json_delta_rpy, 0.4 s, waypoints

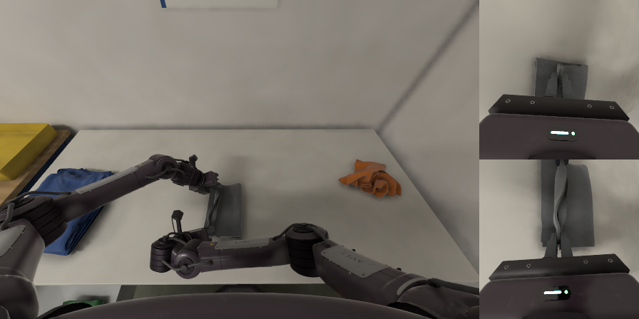R 361 111 840, 55 -41 -73, 1 -87 50, 6. L 539 93 841, 26 -48 -84, 0 -87 49, 7. Base. Head 0 50. Camera 132 2 1514, 64 0 -77, 0 -100 0

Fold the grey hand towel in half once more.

{"right": {"position": {"x": 0.0, "y": 2.0, "z": 2.0}, "rotation": {"roll": 3.2, "pitch": 0.1, "yaw": 0.0}, "grip": 0.24}, "left": {"position": {"x": 0.0, "y": 4.0, "z": 2.0}, "rotation": {"roll": -0.2, "pitch": 0.0, "yaw": 0.0}, "grip": 0.24}, "base": {"forward": 0.0, "left": -0.1, "turn_left": 0.0}, "head": {"pan": -0.4, "tilt": 0.1}}
